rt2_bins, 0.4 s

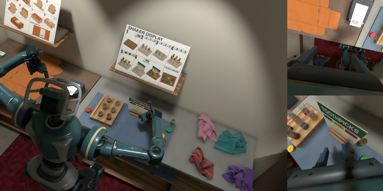R 492 -332 123, 36 48 -80, 80 -60 0, 42. L 332 361 302, 0 0 -100, 0 -100 0, 110. Base. Camera -507 -572 1566, 62 16 -77, 39 -91 12

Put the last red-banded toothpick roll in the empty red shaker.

0 153 98 121 148 114 116 157 128 128 128 128 128 128 0 128 128 128
